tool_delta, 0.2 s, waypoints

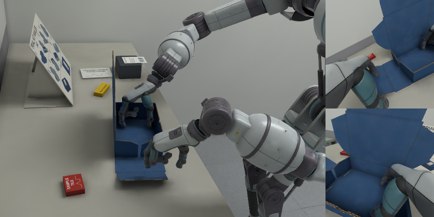R -30 750 1153, 6 93 -37, -99 0 -15, 52, tips 22 6 153, 22 104 154, 9 54 92. L 77 702 866, -2 98 17, 99 0 14, 51, tips 21 -9 153, 22 -107 154, 8 -54 93. Base. Camera 772, 5 50 86, 99 -10 0

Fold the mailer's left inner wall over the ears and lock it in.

R492498524503499501497t499504501i499502501m500500499 L449492494500497500499t500499500i500500500m500500500 B500500500
